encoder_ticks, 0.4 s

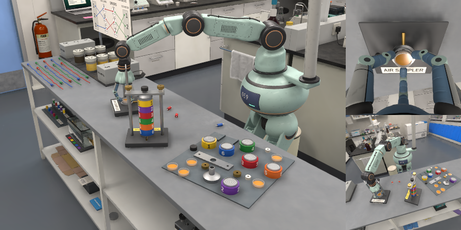R joints 24 69 42 2 64 -73, 625 -285 56, 0 0 -100, 66 75 0, 40, tips 0 -28 147, 24 14 146, -24 14 146. Torso joints 306. Base. Camera 1167 1334 783, -40 -81 -44, -89 45 -2
2320,2829,2522,2075,2779,1215,40,0,-28,147,24,14,146,-24,14,146,306,0,0,2048

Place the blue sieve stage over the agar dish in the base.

2320,2828,2523,2075,2779,1215,51,0,-34,147,30,17,146,-29,17,146,306,0,0,2048
